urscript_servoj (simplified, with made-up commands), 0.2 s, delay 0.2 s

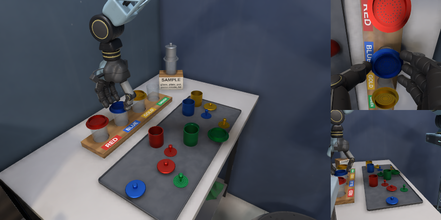R joints -20 52 3 79 -3 48 16, 809 293 119, 2 1 -100, 99 13 2, 64, tips 0 -42 176, 30 37 177, 0 45 179, -30 38 178. Torso joints 609. Camera 217 680 530, 56 -62 -55, -75 -66 -2
servoj([-0.3429, 0.9067, 0.0487, 1.3727, -0.0511, 0.8428, 0.2777])
rq_move(148)
set_thumb([0.000, -0.042, 0.176])
set_index([0.030, 0.037, 0.177])
set_middle([0.000, 0.045, 0.179])
set_ring([-0.030, 0.038, 0.178])
set_torso([0.609])

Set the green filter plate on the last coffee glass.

servoj([-0.3273, 0.7669, 0.0503, 1.5713, -0.0488, 0.7835, 0.2689])
rq_move(101)
set_thumb([0.000, -0.058, 0.176])
set_index([0.030, 0.056, 0.178])
set_middle([0.000, 0.058, 0.178])
set_ring([-0.030, 0.056, 0.178])
